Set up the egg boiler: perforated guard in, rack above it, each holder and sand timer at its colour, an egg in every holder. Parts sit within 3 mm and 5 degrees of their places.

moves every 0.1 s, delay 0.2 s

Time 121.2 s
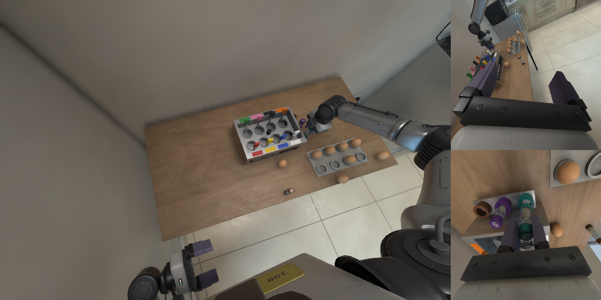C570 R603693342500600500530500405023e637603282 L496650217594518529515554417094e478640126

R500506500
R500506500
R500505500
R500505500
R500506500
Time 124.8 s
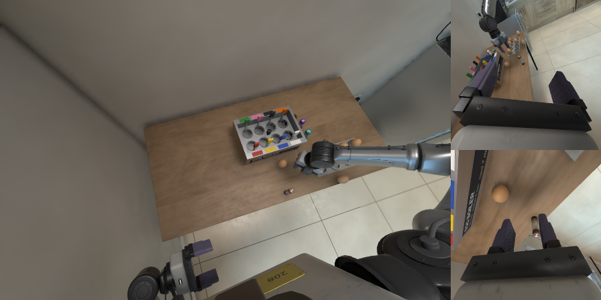C570 R584694290500600501592500460044e646598273 L496650217594518529515554417094e478640126

R487514464500488500500
R490510473
R494505486500499500500
hold
R500500500
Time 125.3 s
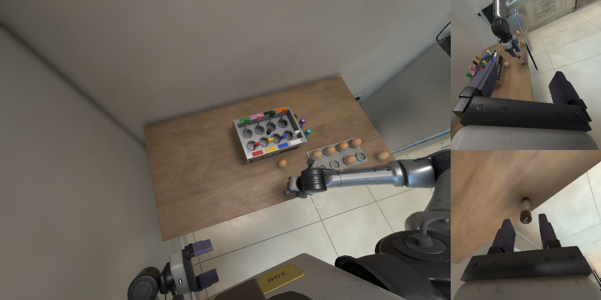C570 R578701274500600500598500478044e644606271 L496650217594518529515554417094e478640126

R501500500
R501501500
R501507500
R500515500
R500520499
R500521499
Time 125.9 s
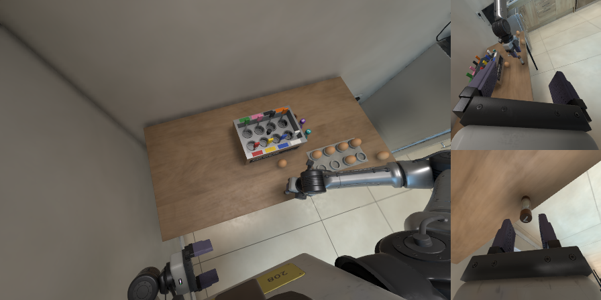C570 R578703274500600500598500478044e643607271 L496650217594518529515554417094e478640126

R500518500
R500514500
R500507500
hold
hold
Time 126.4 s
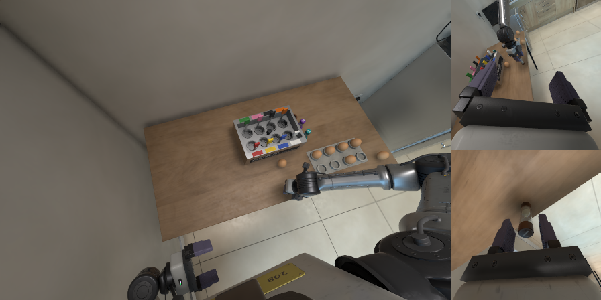C570 R578712274500600500598500478044e640612270 L496650217594518529515554417094e478640126

R500500500500500500475
hold
hold
hold
hold
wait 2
